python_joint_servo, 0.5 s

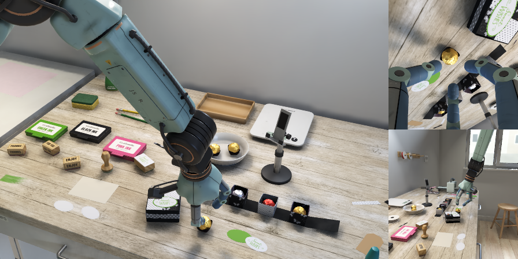R joints 15 39 99 39 30 -103, 531 -78 74, 22 24 -95, 54 78 32, 39, tips 0 -28 146, 24 14 147, -24 14 147. Torso joints 260. Camera 243 -721 740, 32 77 -55, 93 -38 1
arm.servo_j([0.265, 0.684, 1.726, 0.689, 0.531, -1.803])
arm.gripper.move(0.039)
arm.move_thumb(0.000, -0.028, 0.146)
arm.move_index(0.024, 0.014, 0.147)
arm.move_middle(-0.024, 0.014, 0.147)
torso.move(0.260)

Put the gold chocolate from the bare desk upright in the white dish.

arm.servo_j([0.266, 0.714, 1.708, 0.711, 0.535, -1.842])
